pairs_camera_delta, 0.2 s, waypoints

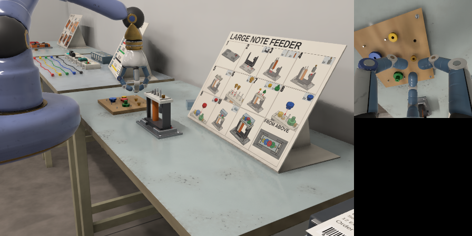R -149 -96 1207, -1 95 32, 96 10 -27, 21, tips 0 -19 132, 16 9 133, -16 9 132. Base. Camera 340, 1 -95 -32

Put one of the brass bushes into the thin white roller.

position x=+1 y=+13 z=+4 rotation rx=-0.1 ry=+0.7 rz=+0.0 grip=+1 thumb thumb_x=+0 thumb_y=+0 thumb_z=+0 index index_x=+1 index_y=+0 index_z=+0 middle middle_x=+0 middle_y=+0 middle_z=+0
